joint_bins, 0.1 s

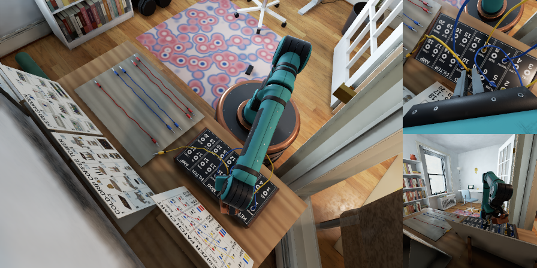R joints -13 14 89 -10 103 -22, 685 108 167, -40 -27 -88, -58 81 1, 11. Base. Camera 1005 149 1113, -39 -23 -89, -60 79 6

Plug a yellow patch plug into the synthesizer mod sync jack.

128 129 130 127 126 129 1 128 128 128
